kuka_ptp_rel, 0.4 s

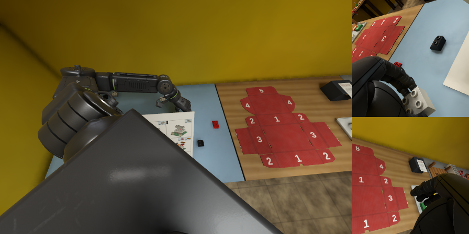R joints -3 115 17 119 -84 59 -140, 461 -332 1262, 0 0 -100, 100 0 0, 81, tips 13 -10 103, 18 89 104, 3 90 105, -11 90 102, -24 88 86. L joints 15 69 -42 118 83 -47 -42, 369 223 925, 1 0 -100, -31 95 0, 27, tips 13 -18 104, 20 -58 105, 6 -58 105, -8 -34 48, -18 -34 43. Torso joints 835. Base. Head 40 61. Camera 102 43 1487, 36 31 -88, 65 -76 0

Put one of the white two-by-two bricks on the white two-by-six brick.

R: PTP_REL {A1 -0.12, A2 0.05, A3 0.01, A4 0.00, A5 -0.05, A6 -0.09, A7 0.06}
L: PTP_REL {A1 -3.15, A2 26.26, A3 -6.62, A4 2.33, A5 37.96, A6 16.16, A7 -29.37}
L: GRIP(12.4)
